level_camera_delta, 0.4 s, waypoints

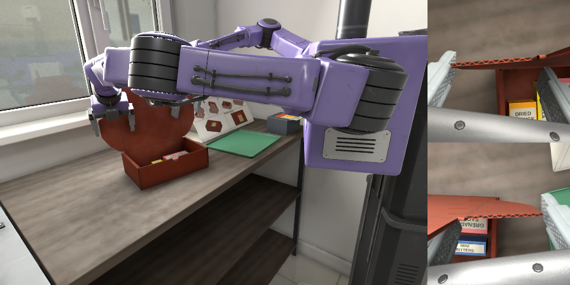R -113 207 915, -24 95 22, 67 0 74, 94. L -323 218 760, -21 86 47, 92 0 40, 94. Base. Camera 382, -2 35 94, 100 4 0

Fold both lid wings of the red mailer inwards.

R494499490500509501500 L510500503499491500500 B500500500
